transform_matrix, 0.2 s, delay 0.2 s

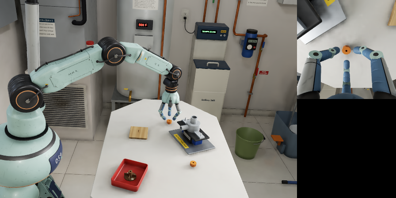R 576 329 46, 3 0 -100, -84 54 -3, 40, tips 0 -28 146, 25 14 146, -24 14 146. Base. Camera 474 -980 807, -1 89 -45, 100 4 5
matrix: -0.540 -0.841 0.034 0.576 -0.841 0.540 -0.003 0.329 -0.016 -0.030 -0.999 0.046; gripper: 0.040; thumb: 0.000 -0.028 0.146; index: 0.025 0.014 0.146; middle: -0.024 0.014 0.146
base: 0.000 0.000 0.000

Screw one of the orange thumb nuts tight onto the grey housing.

matrix: -0.540 -0.841 0.036 0.577 -0.842 0.540 -0.012 0.330 -0.010 -0.036 -0.999 0.019
